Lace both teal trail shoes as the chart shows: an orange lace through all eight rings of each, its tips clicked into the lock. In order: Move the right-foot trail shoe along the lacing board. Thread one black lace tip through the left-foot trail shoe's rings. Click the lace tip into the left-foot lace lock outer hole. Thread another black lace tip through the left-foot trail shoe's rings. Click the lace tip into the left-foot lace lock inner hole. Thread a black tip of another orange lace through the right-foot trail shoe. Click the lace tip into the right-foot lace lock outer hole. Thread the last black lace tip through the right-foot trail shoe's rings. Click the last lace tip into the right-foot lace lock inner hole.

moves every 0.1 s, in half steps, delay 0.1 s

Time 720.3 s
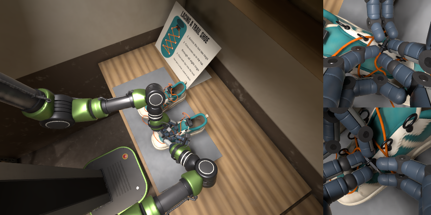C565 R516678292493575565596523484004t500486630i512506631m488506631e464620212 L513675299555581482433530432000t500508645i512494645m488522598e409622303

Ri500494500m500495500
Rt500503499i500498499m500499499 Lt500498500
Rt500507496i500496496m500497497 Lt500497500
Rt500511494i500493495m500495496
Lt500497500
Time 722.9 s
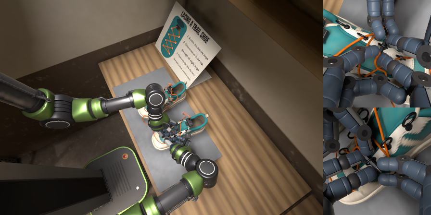C565 R517678292492576565596523484000t500491629i512508630m488507631e464620212 L513675299555581482433531432000t500508645i512494645m488522598e409622303

Rt500499500i500500499m500495500
Rt500501499i500498498m500499499
Rt500505497i500495497m500497498
Rt500509495i500493497m500496497
Rt500509495i500492496m500494497 Lt500502501i500496501
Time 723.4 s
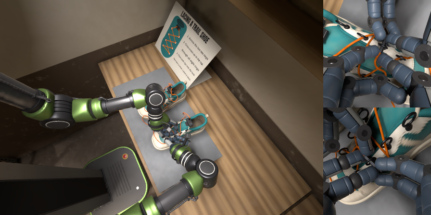C565 R517678292492576565596523484000t500494629i512506631m488503630e464620212 L513675299555581482433531432000t500508645i512494645m488522598e409622303

Li500497500
Rm500495497 Li500497500
Lt500501500i500496500
Li500496501
Li500495501
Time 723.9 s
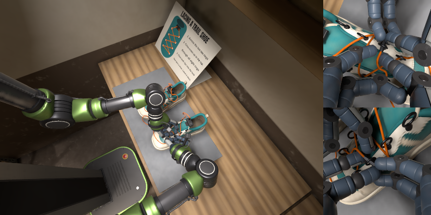C565 R517678292492576565596523484000t500496629i512506631m488502630e464620212 L513675299555581482433531432000t500510646i512491645m488522598e409622303

Li500495501
hold
Li500496501
Li500497500
hold
hold
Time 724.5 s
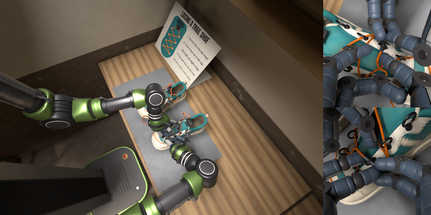C565 R517678292492576565596523484000t500496629i512506631m488502630e464620212 L513675299555581482433531432000t500510646i512483647m488522598e409622303

R502502495
R505506491
R509508487
R508506485t500505497i500494497m500497498
R508504485496500495500t500503499i500496498m500498499
R509502487492500493500
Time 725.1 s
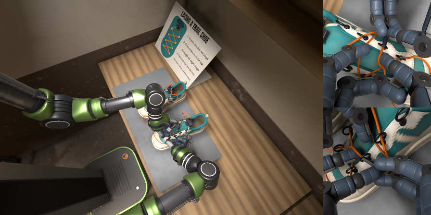C565 R518680290492576565596523484000t500496629i512505631m488502630e465620212 L513675299555581482433531432000t500510646i512483646m488522598e409622303

R506502490 L498498501
R502500495
hold
hold
R497496495490508489500 L494492501
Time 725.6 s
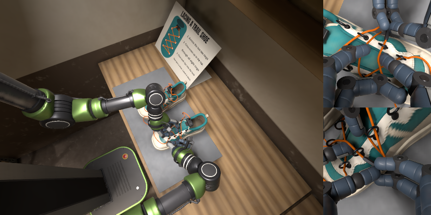C565 R519680288495578562597520483000t500496629i512506632m488503630e465620211 L513675299555581482433531432000t500511646i512483646m488522598e409622303

R495494489482516480500 L490484503
R493490486475522472500 L487478504
R493488486475526470500 L485474510499498498500
R495486485475526470500 L484470521496490497500
R497486484476526469500 L482462537496478495500
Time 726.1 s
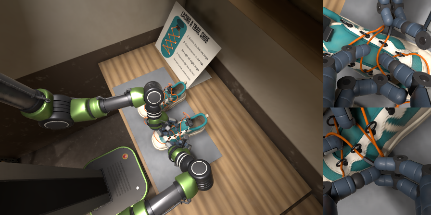C565 R519679286515585550595501470000t500496629i512506632m488503630e454622207 L511671300556581482434531431000t500511646i512483646m488522598e407622303

R499484485479520466500 L481458553494470496500
R499484485481512460500 L479456563491464495500
R500482487484504457500 L480456569491462495500
R500482487484502457500 L477458571488462494500
R502480486485500456500 L476460574489460496500
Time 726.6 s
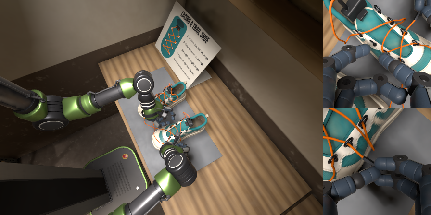C565 R520676282543584534588471461000t500496629i512506632m488503630e444622200 L507662312561579491453528417000t500511646i512482646m488522598e400622302

R502478486483500455500 L472464576488458497500
R502474486483498455500 L467470580488456497500
R502468486481496456500 L464474582486456498500
R502464486482494458500 L460476583484456499500
R501464484482494458500 L460476583484456499500
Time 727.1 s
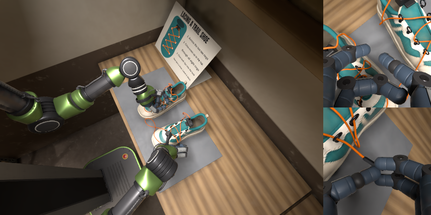C565 R522670279568569525573440468000t500496629i512506632m488503630e439622194 L501655330564577503481519404000t500511646i512482646m488522598e396622300

R504464485483494455500 L460474583484456499500
R504466480484494457500 L460474583484456499500
R506464475486494462500 L459476586484456499500
R509464469492494470500 L459476586483456497500
R509464464495494476500 L458474589482456495500
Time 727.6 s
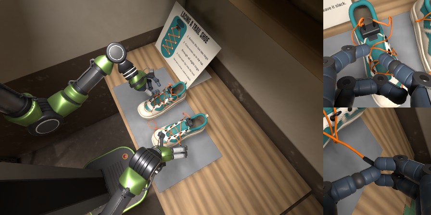C565 R523663276583551522555419479000t500496629i512506632m488503630e437621189 L493651346562577512510508401000t500511646i512482646m488522598e395622299

R512466461496494478500 L458474589482456495500
R511466459497492479500 L457474591482456495500
R513464454498492481500 L458474593480458496500
R516460450499494485500 L457472594480458494500
R516456446500496487500 L454472598479458493500
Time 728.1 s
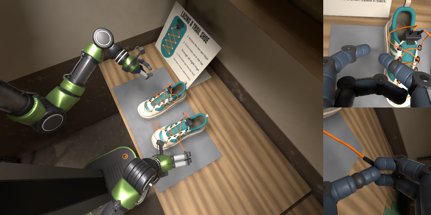C565 R526656268589537525542411484000t500496629i512506632m488503630e431619182 L485645366559578521541493409000t500511646i512482646m488522598e397622301

R516454446501496488500 L453470600478460491500
R516454446499496489500 L454472598479462493500
R516454446498498487500 L468478571484474494500
R516454446498498487500 L481488538492484497500
R516456446498498487500
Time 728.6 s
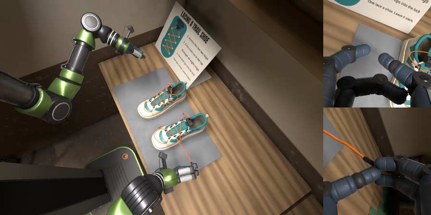C565 R530645256591529528534407486000t500496629i512506632m488503630e420616179 L475640387557579524564476427000t500511646i512482646m488522598e400622310

R516458446498498487500
R514462451497500488500
R512464456497500488500
R508476470
hold
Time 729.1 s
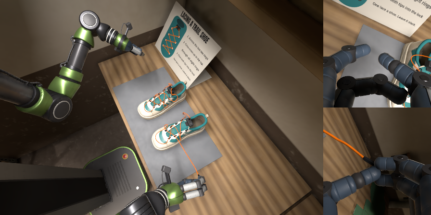C565 R533637246593522529527404488000t500496629i512506632m488503630e414615181 L475639388557578525565476428000t500511646i512482646m488522598e400622310

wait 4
L498498496
hold
hold
hold
R501490488498504501500m500498499
R506482480495508503500 L499498498
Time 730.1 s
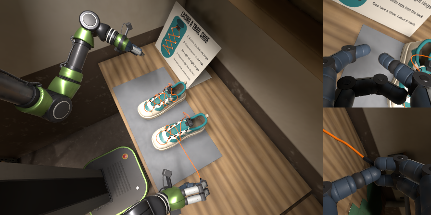C565 R534636244593521529525404488000t500496629i512506632m488503630e413614181 L475639388557578525565476428000t500511646i512482646m488522598e400622309

R508476472493510503500
R509474469492512506500
R509474467492512506500
R507474468491512504500
R508474470491512504500
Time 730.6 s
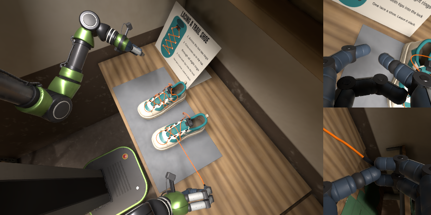C565 R536632239594525521527404491000t500496629i512506632m488503631e414615183 L475639388557578525565476428000t500511646i512482646m488522598e400622309

R508474470491512504500
R509474469492512506500
R508476470494512505500
R505482478495508503500
hold
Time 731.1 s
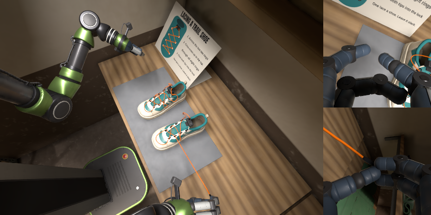C565 R538626232595530511531405495000t500496629i512506632m488503631e417617187 L475639388557578525565476428000t500511646i512482646m488522598e400622309

hold
hold
hold
hold
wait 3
R503488488495508503500
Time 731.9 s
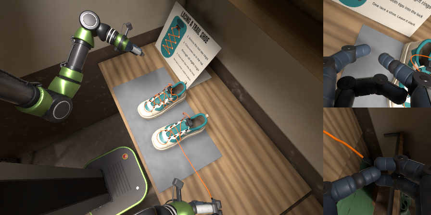C565 R538625231595530510531405496000t500496629i512506632m488503631e418617187 L475639388557578525565476428000t500511646i512482646m488522598e400622309

R505476478489516505500
R508464470486524507500
R509462467484528508500
R510464466486530507500
R508462470485532505500
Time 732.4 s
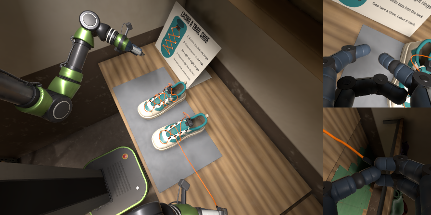C565 R540619226593535492535406500000t500496629i512506632m488503631e426620190 L475639388557578525565476428000t500511646i512482646m488522598e400622309

R501460484488528499500
R495458503489520492500
R484454532492506479500
R474450557493492468500
R468448573496484460500
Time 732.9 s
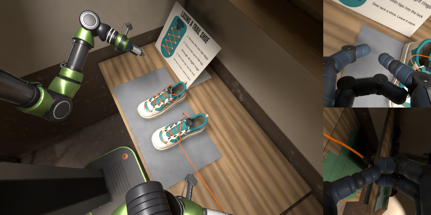C565 R539610228594525479527404503000t500496629i512506632m488503631e433621191 L475639388557578525565476428000t500511646i512482646m488522598e400622309

R467448578497480457500
R467450578499478456500
R468452582500478458500
R466452587502476463500
R465450594504474471500
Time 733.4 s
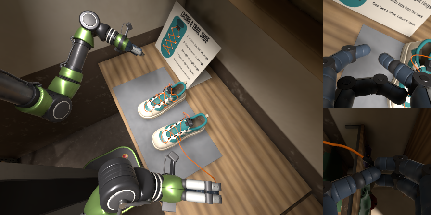C565 R532599246600495493496400506000t500496629i512506632m488503631e435620184 L475639388557578525565476428000t500511646i512482646m488522598e400622309

R463450602502470481500
R462452609499468489500
R460454615497468495500
R457458618498468496500
R453466618497468499500
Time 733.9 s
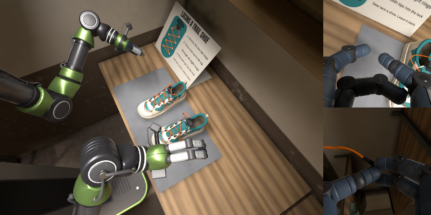C565 R524589270598487515486401503000t500496629i512506632m488503631e442622191 L475639388557578525565476428000t500511646i512482646m488522598e400622309

R448476618496466500500
R445486615491464500500
R440492615489464501500
R437500614487464500500
R437508614487464502500
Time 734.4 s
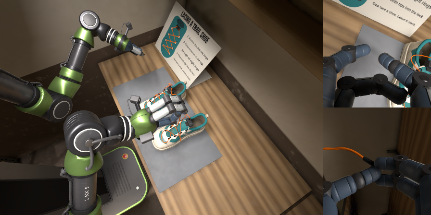C565 R512586296591489540485401506000t500496629i512506632m488503631e446622204 L475639388557578525565476428000t500511646i512482646m488522598e400622309

R438522612494462501500
R441532608502458504500
R441544604509458505500
R444554600511458508500
R448566590510458511500
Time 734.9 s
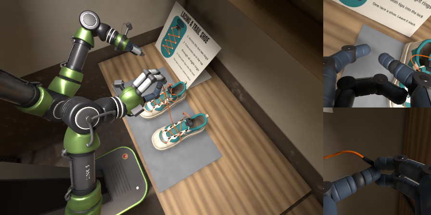C565 R499593321576490564486401501000t500496629i512506632m488503631e446622210 L475639388557578525565476428000t500511646i512482646m488522598e400622309

R456576579509458514500 L502500490502502499500
R469584559505458515500 L512514461504514498500
R480590541504456518500 L524530426506528495500
R489602523503456521500 L532540400510540493500
R496614511505458524500 L535544392509544491500
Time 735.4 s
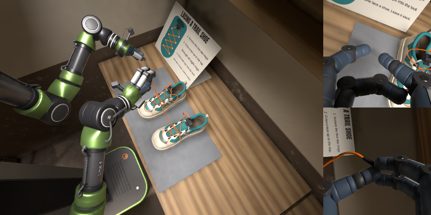C565 R492611335554495584499400495000t500496629i512506632m488503631e446622206 L478644379561577520555477420000t500511646i512482646m488522598e399622305

R504622500509464527500 L535544392508544489500
R509624491513472527500 L534544395506544488500
R516622483516482528500 L534544395503544488500
R520618477517490527500 L535544397502544486500
R523614474517496525500 L535544397500544487500
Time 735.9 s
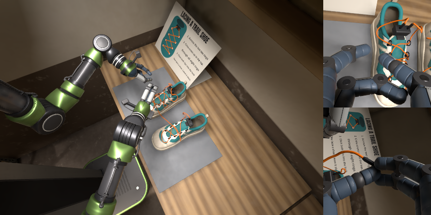C565 R493635335538496592518402488000t500496629i512506632m488503631e445622200 L486652358570571504528478406000t500511646i512482646m488522598e396622300

R526610472518502524500 L534542399499542485500
R535606472519510522500 L535540401498542486500
R542598473519518522500 L535538407497542484500
R553586472519524517500 L533530426498536486500
R561570471518530514500 L531522445498528487500
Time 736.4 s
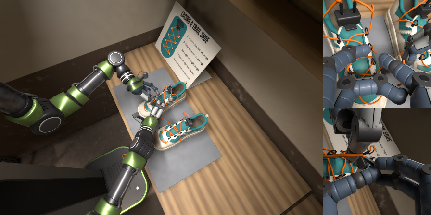C565 R500657329544490589533409473000t500496629i512506632m488503631e445622200 L493661337575563481495476403000t500510646i512482646m488522598e396622299

R562550468517530507500 L530512461498522492500
R554530465513530505500 L528510466498520492500
R544510461512528503500t500504497i500495497m500496498 L530506470498520492500
R534496459512524501500 L529506473498518492500
R520492468509516500500t500505496i500494496m500496497 L522502481
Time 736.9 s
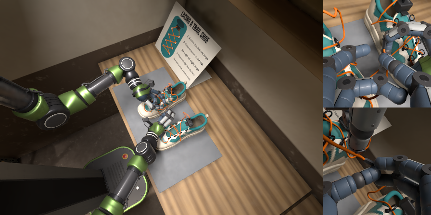C565 R512665322562483576530415457000t500496629i512505632m488503630e447622203 L500664329575557468478476405000t500510646i512482646m488522598e400622304

Rt500506496m500495497
R502496495502504499500t500504498i500495497m500497498
Rt500503499i500496498m500498499
R497500499
Rt500503498
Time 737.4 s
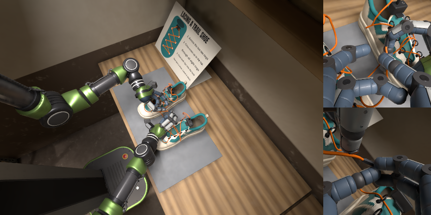C565 R514665319567481572527416453000t500496629i512505632m488503630e446622202 L502664327575556465474476406000t500510646i512482646m488522598e402622306

hold
hold
R499498498 L499498494492490506500
L501496488482480513500
L503496483475472517500
L503496483471470518500
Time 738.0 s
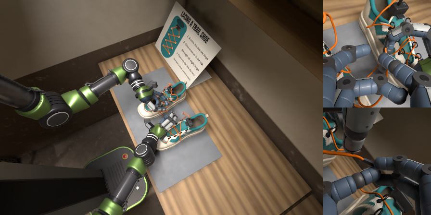C565 R514665319567481572527416453000t500496629i512505632m488503630e446622202 L503664326575557466479472406000t500510646i512482646m488522598e401622305

L504496485469470519500
L504496485467472520500
L504496485467474520500
L505496487467474518500
L503496488467476518500
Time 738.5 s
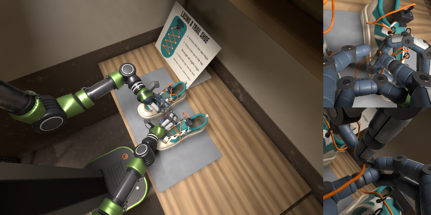C565 R514665319567481572527416453000t500496629i512505632m488503630e446622202 L504664323573561468507448415000t500510646i512482646m488522598e397622301

L503498488466478516500
L503502488473482513500
L504508489482488509500
L504510494491494504500
L503508501
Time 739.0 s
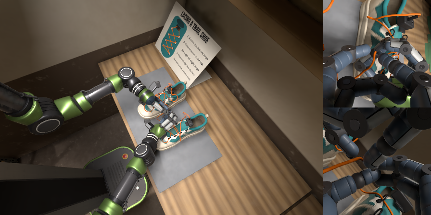C565 R514665319567481572527416453000t500496629i512505632m488503630e446622202 L505664321571562466523434428000t500510646i512482646m488522598e396622300

hold
hold
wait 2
Lt500497499i500504500
hold
Li500504500
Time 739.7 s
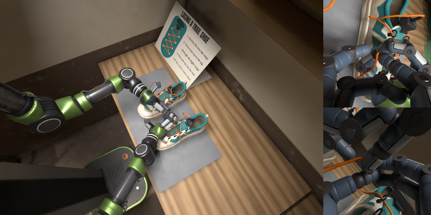C565 R514665319567481572527416453000t500496629i512505632m488503630e446622202 L505665321570562465524433430000t500509645i512484646m488522598e396622300

Lt500499500i500505500
Li500505499
Li500505499
Li500505499
Li500505499
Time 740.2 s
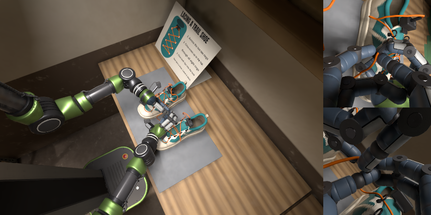C565 R514665319567481572527416453000t500496629i512505632m488503630e446622202 L505665321570562465524433430000t500508645i512491646m488522598e396622300

Li500504499
hold
hold
Rt500502499i500498499m500499499
Rt500501500i500499500m500499500
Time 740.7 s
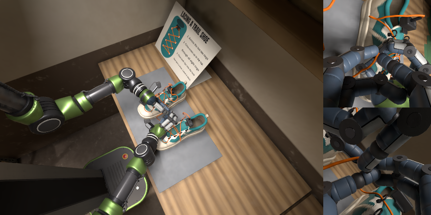C565 R514665319567481572527416453000t500496629i512505632m488503630e446622202 L505665321570562465524433430000t500508645i512493645m488522598e396622300

Rt500498500i500502500m500501500
Rt500497500i500503500m500503500
Rt500496500i500505500m500504500
Rt500492500i500508499m500509500
Rt500491500i500508499m500510500
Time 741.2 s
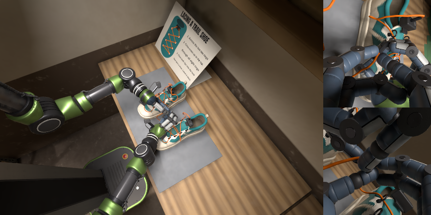C565 R514665319567481572527416453000t500492629i512509632m488506631e446622202 L505665321570562465524433430000t500508645i512493645m488522598e396622300

hold
hold
Ri500501500
hold
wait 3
R497498495
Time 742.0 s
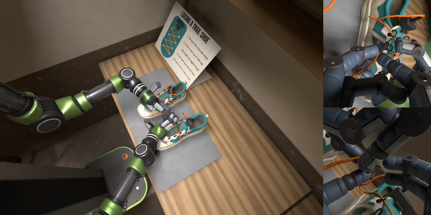C565 R514665319567481572527416453014t500484629i512515631m488515631e446622202 L505665321570562465524433430000t500508645i512493645m488522598e396622300

R494500487
R494500478
R496498473
R500496478
R500496487
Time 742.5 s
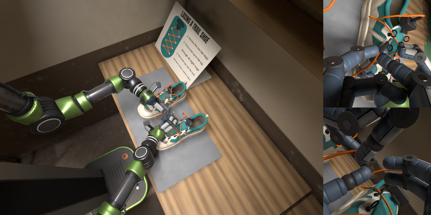C565 R514665316567481572527416453014t500484629i512515631m488515631e444622199 L505665321570562465524433430000t500508645i512493645m488522598e396622300

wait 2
R499498498
hold
R500496491501496506500 L499502498504502498500
R505496482499492521500 L501504497513508494500
R507496472497488535500 L503508496520514490500
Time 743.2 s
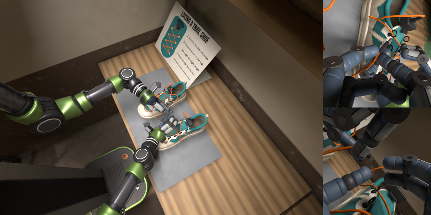C565 R514665315566482573529417453014t500484629i512515631m488515631e443622198 L505666321571562465523434429000t500508645i512493645m488522598e397622300

R509496467493486541500 L504510494523518489500
R509496464488488544500 L504510494523520489500
R510496466484490541500 L502512495523520489500
R511496468479492539500 L504510498523520487500
R512496470474494539500 L505510497521520488500
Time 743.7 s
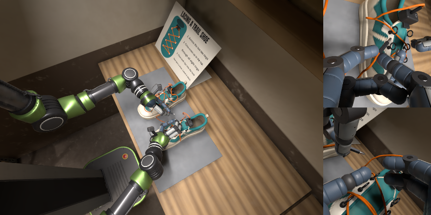C565 R516665308561507579556426462014t500484629i512515631m488515631e439622194 L506668320571562467508445417000t500508645i512493645m488522598e399622302

R513496472471498536500 L505510497521520488500
R514498473467500534500 L505510496521522488500
R511500477466502530500 L505510496521522488500
R509500482462502527500 L505510496519522489500
R508500485461502525500 L505512497519524489500
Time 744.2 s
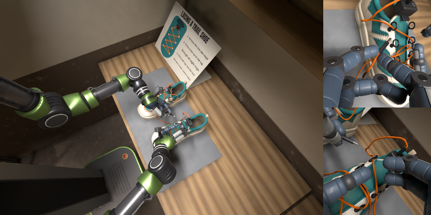C565 R519665303554539574574437479014t500484629i512515631m488515631e441622197 L508670320572560465490459409000t500508645i512493645m488522598e403622305

R507500488459504522500 L507510497516524488500
R506502490459506520500 L507510497516526488500
R504504494456506519500 L507510497514526489500
R502506499456506519500 L507510497514526487500
R498508505455504517500 L507510497512526488500
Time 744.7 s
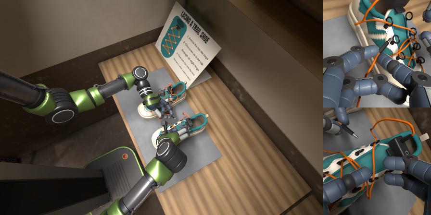C565 R520667300548567556583445494014t500484629i512515631m488515631e450622206 L509673319570558459470472409000t500508645i512493645m488522598e409621310

R495510509456504515500 L507512497512528488500
R494510512455504513500 L509510496510528489500
R495508509463506511500 L507510497507524492500
R496502506477504507500
hold
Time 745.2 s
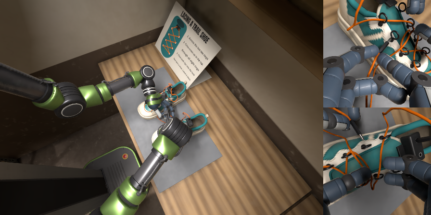C565 R520669302542585531589454507014t500484629i512515631m488515631e459620218 L511675319566556450451481415000t500508645i512493645m488522598e417619314

hold
hold
hold
hold
hold
